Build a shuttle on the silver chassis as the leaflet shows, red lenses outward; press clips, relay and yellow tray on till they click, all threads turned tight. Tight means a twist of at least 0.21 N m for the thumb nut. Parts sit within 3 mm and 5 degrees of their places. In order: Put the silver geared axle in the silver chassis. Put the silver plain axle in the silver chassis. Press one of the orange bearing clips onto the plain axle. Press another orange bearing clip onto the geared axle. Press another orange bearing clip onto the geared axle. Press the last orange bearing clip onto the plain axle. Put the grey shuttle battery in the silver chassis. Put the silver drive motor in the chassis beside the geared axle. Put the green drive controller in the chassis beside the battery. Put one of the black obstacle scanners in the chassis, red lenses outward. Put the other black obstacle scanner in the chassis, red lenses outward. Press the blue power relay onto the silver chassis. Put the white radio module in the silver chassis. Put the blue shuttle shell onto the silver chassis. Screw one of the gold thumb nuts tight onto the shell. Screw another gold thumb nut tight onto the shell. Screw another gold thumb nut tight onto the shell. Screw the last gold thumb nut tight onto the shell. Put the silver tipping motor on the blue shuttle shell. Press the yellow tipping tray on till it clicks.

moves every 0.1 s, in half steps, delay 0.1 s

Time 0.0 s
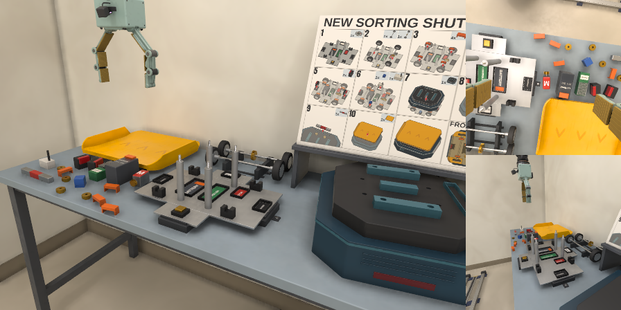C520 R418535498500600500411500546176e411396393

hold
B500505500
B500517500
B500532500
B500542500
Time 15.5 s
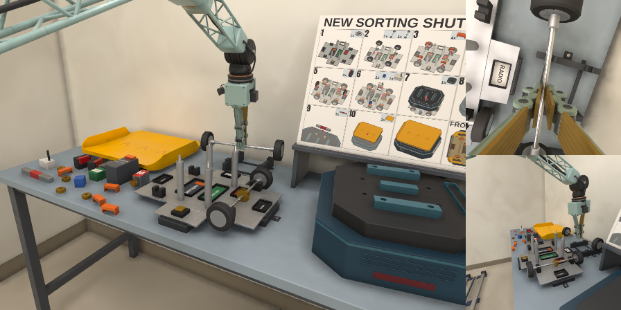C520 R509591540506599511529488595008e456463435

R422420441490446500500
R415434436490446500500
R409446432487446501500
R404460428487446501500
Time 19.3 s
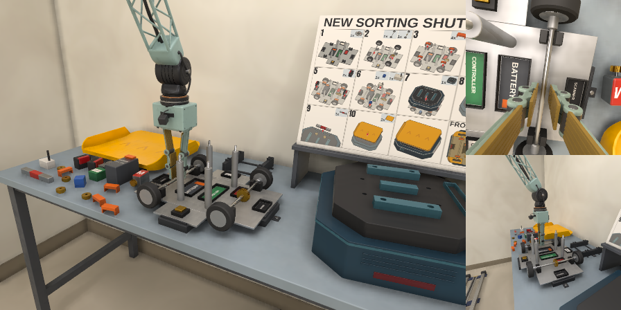C520 R454607499500600500411500546022e430431427

R431432497500488500540
R404444497497486500540
R385464496497486500534
R375482496497484500500
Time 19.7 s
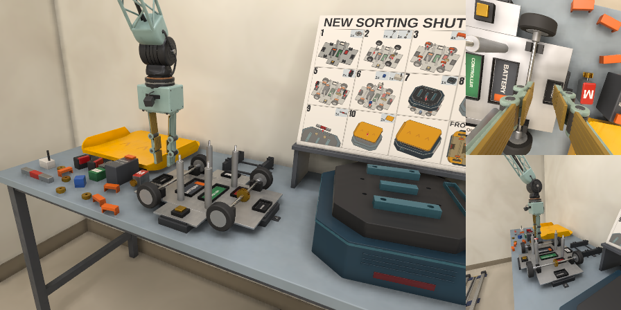C520 R441593498500600501408500539045e420420422

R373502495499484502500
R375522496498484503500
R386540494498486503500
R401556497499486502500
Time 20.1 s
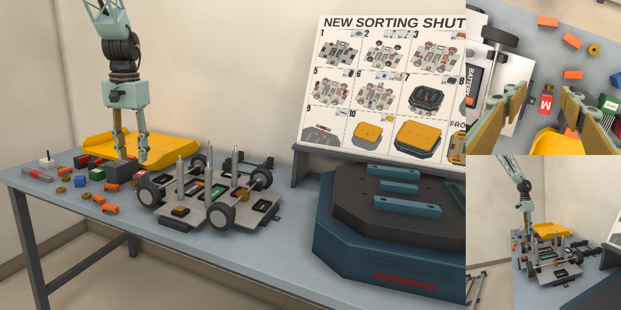C520 R415592497501600501404501528065e404416422

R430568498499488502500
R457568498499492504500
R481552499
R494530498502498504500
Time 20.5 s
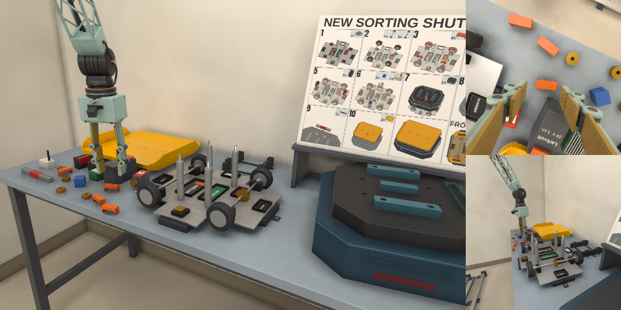C520 R399605496502600499402502520065e394424429

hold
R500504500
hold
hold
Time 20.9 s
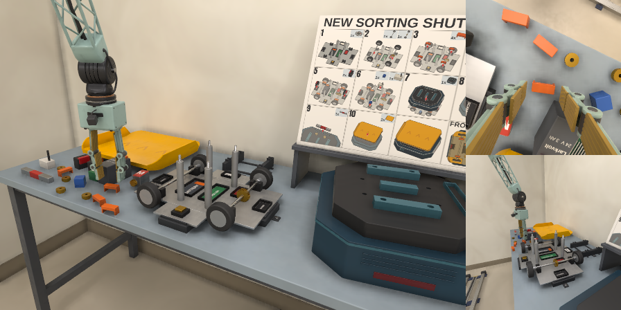C520 R398609496500600500402500519065e394426430

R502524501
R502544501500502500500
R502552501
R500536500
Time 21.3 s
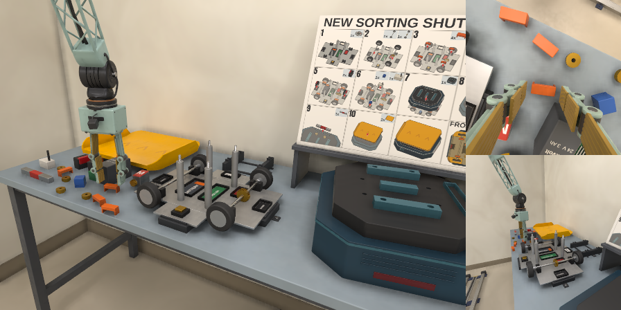C520 R398614496500600500402500520065e395429433

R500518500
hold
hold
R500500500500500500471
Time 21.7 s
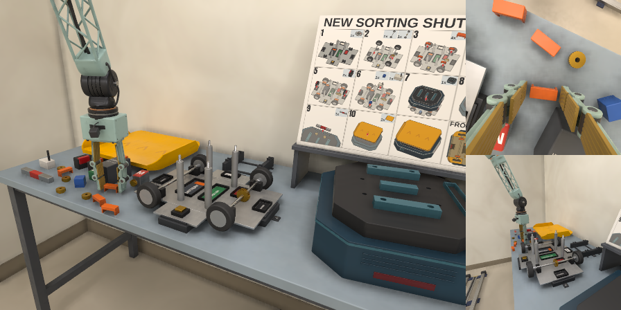C520 R398618496500600500402500520065e395433435

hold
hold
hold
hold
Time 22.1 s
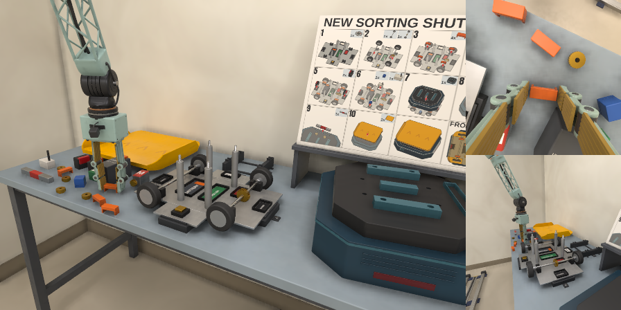C520 R398618496500600500402500520050e395433435

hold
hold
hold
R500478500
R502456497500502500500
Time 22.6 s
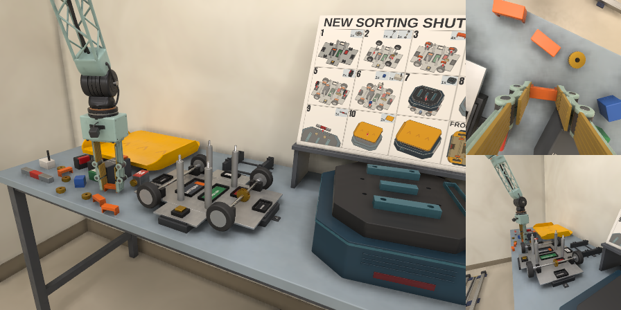C520 R398618496500600500402500520048e395433435

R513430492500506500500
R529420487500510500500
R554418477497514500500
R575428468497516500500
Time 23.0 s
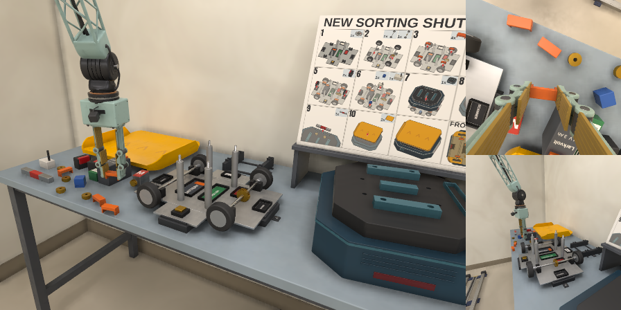C520 R403603494500600501403500525048e396423428

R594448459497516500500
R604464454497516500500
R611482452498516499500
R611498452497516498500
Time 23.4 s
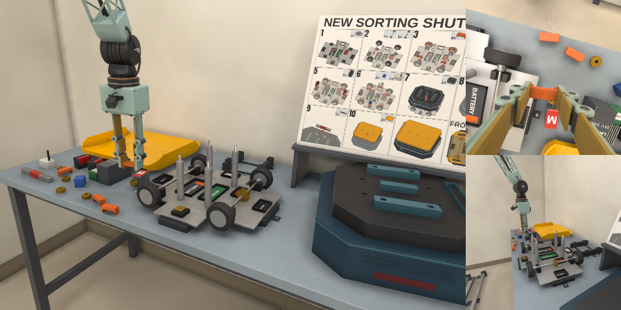C520 R423593486499600501407499536048e408413418

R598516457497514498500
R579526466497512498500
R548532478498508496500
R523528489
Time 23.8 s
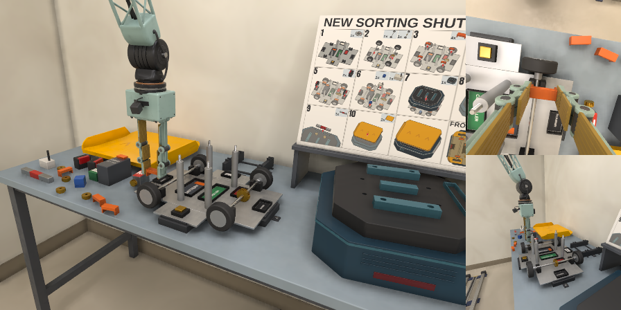C520 R442596477498600500411498545048e422413415

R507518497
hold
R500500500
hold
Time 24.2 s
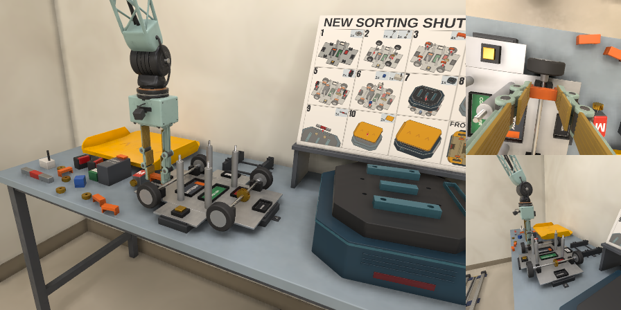C520 R443599477500600500411500546048e424415416

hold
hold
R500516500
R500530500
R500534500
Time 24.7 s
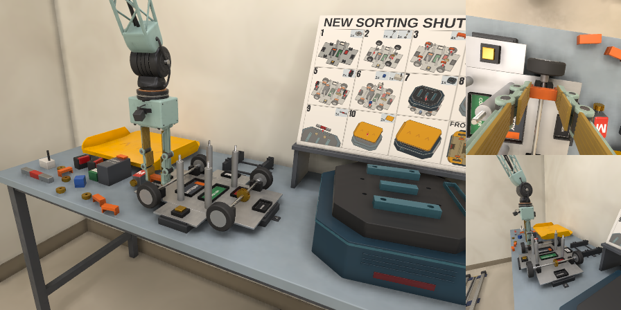C520 R443601477500600500411500546048e424416417

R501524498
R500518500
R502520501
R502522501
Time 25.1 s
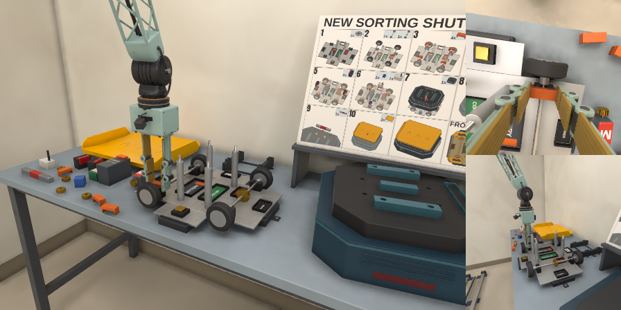C520 R443606477500600500411500546048e425420420

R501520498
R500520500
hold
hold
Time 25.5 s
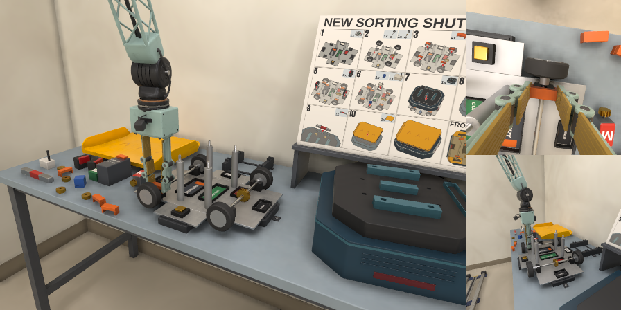C520 R443607477500600500411500546048e425420421

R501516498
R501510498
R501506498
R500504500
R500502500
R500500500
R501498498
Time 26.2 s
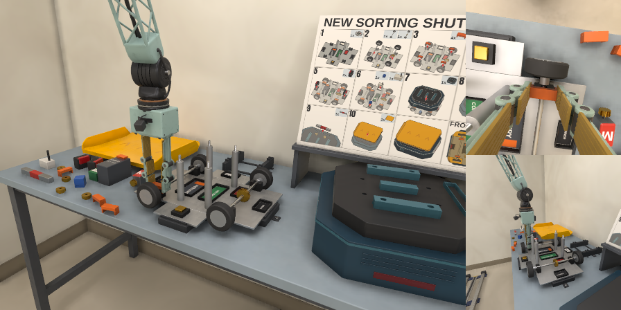C520 R443607477500600500411500546048e425420420

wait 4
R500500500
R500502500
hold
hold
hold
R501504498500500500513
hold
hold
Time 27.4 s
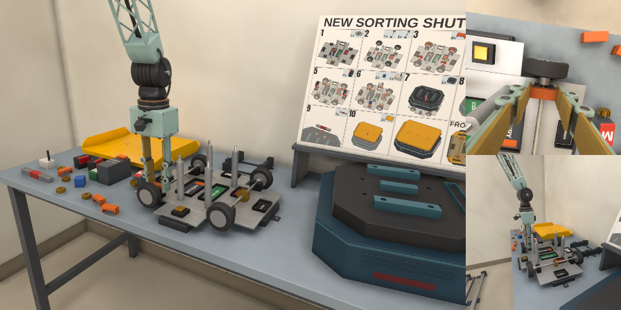C520 R443607477500600500411500546048e425420420

hold
R500500500
hold
R500490500
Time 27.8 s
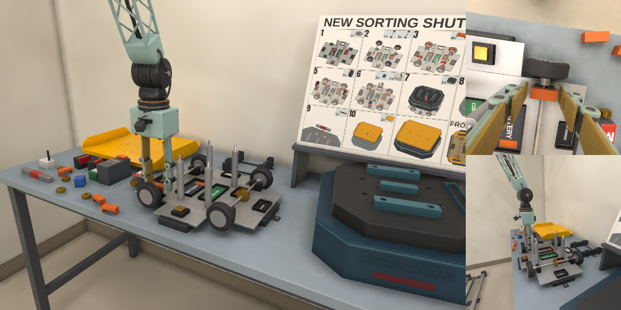C520 R443608477500600500411500546061e426421421

R500474500
R493454500500502500500
R480438500500506500500
R458436500500508500497
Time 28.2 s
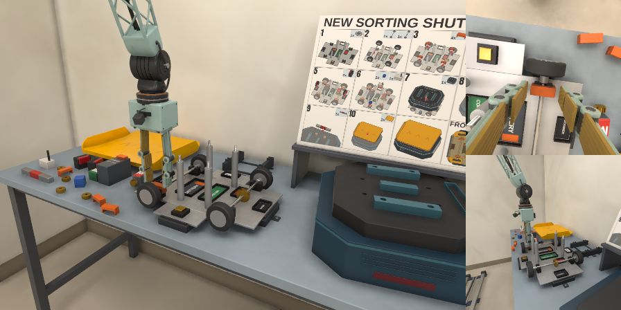C520 R442601477500600500412500547061e424417418

R435440498500510500500
R409456496497512500500
R392474496497512500500
R386496497499512502500
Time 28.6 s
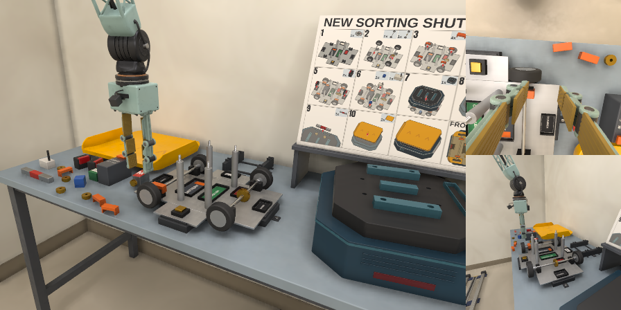C520 R427589476501600501416500554058e414407412

R385514496499512502500
R395534496498512503500
R409552496498512503500
R434560496499510504500
